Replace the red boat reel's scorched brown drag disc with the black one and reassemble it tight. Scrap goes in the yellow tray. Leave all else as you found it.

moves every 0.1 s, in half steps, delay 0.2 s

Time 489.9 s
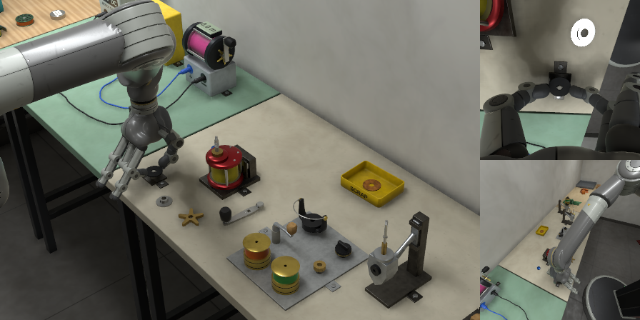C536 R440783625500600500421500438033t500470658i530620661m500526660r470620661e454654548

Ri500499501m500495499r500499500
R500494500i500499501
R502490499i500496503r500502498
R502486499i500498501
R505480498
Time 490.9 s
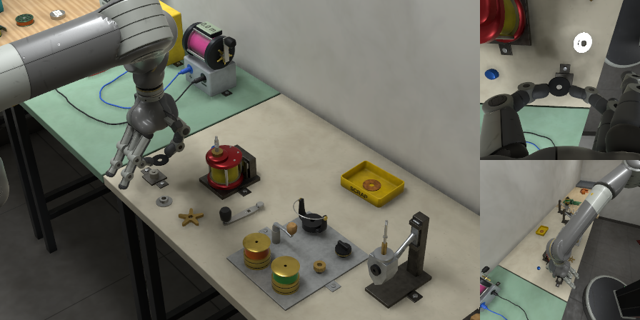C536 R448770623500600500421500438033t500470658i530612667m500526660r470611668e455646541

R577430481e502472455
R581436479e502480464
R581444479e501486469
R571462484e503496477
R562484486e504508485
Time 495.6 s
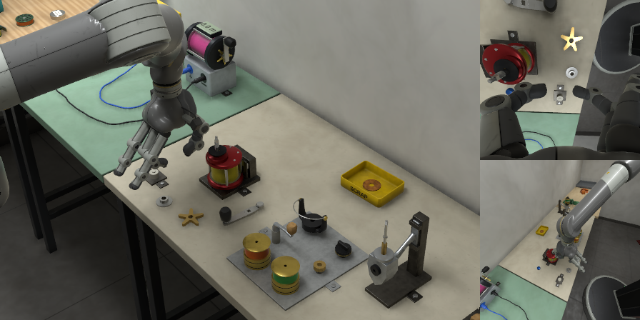C536 R454766605500600500421500438044t500465658i530623658m500533660r470625657e457641525

R482536493
R490516498
hold
hold
hold
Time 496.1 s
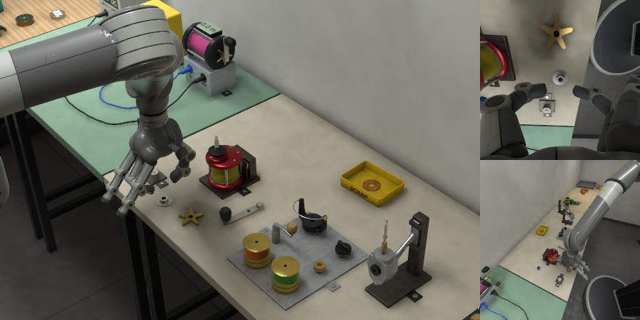C536 R448777603500600500421500438044t500465658i530623658m500533660r470625657e458646527

hold
R499510498t500507500m500495500
R497522497
R497528499m500495500
R500530500t500504500m500495500
R500528500
R500524500t500498500m500499499
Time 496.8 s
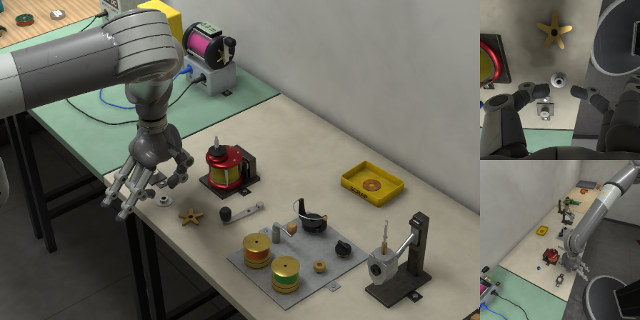C536 R447783602500600500421500438032t500472658i530623658m500527660r470625657e458649528

R500516500t500501499i500499500m500496498r500497502
R500510500t500499500i500501499m500499500r500499500e503512497
Rt500502499i500501499m500495499r500498502
Rt500502500i500504496m500501501r500502498
R500500500i500505496
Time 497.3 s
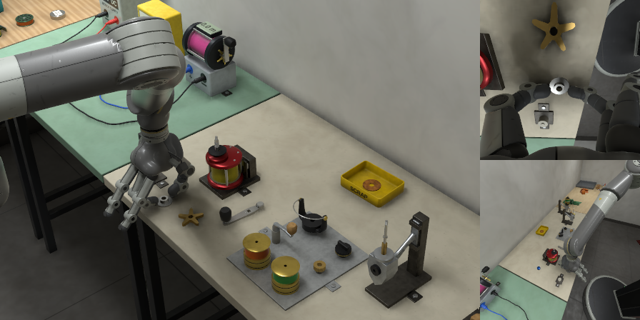C536 R447787603500600500421500438028t500472658i530620661m500523659r470623658e459653529

hold
Rt500504500i500503497m500496500
Rt500505500i500501499m500495500r500501500
Rm500495500
Rt500504500m500495500
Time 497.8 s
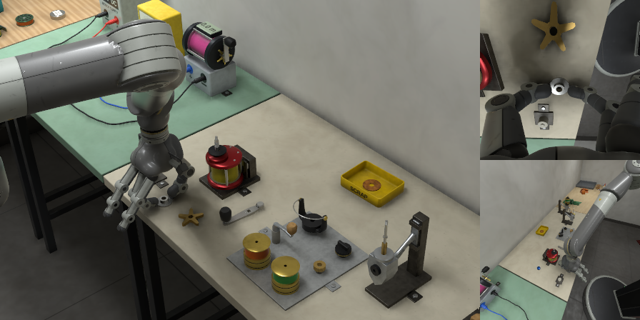C536 R447787603500600500421500438021t500476658i530624657m500521660r470625656e459653529

Rt500503500m500495500
Rt500499500m500499500
Rt500501499i500498502m500496498r500498501
Rt500504497i500493506m500492495r500495505
Rt500506496m500489494r500493506
R500498500t500505497i500492506m500492496r500492506
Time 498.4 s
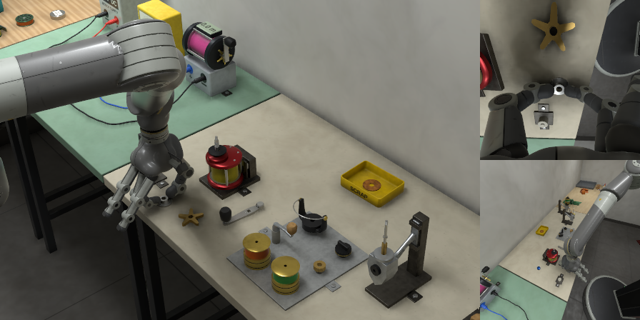C536 R447787603500600500421500438015t500478658i530624658m500517660r470623658e459653529

R500496500t500504498i500492506m500494498r500492506
R500494500i500492506r500492506
R500490500t500505498i500492505m500493497r500492505
R500486500t500506498i500494504m500492497r500492505
R503480501t500507497i500495503m500491496r500494504
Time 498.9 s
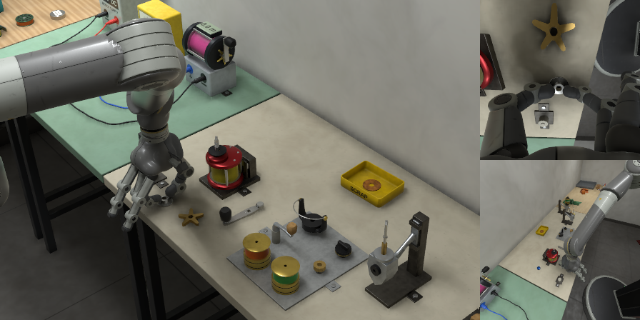C536 R448785603500600500421500438013t500479657i530610668m500515659r470610668e459652529

R511460506t500507497i500494504m500490495r500493504
R522438510t500508496i500494503m500488494r500494503e495464483
R535422515e493460479
R549414517i500497502r500495502e491460484
R559414524i500495502r500495502e491466491
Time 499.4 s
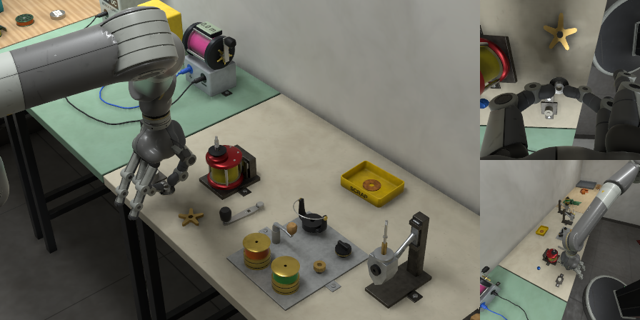C536 R451774604500600500421500438012t500480658i530602673m500515660r470601674e457644526

R564420526e492474497
R568426529i500498501r500497501e495482502
R570434530i500498501
R567456527
R556478523
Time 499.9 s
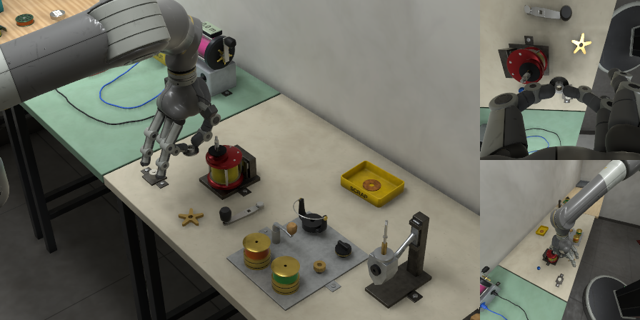C536 R470750612500600500421500438012t500480658i530597676m500515660r470595676e455637525

R535496515
R517506508
R505506502
hold
hold
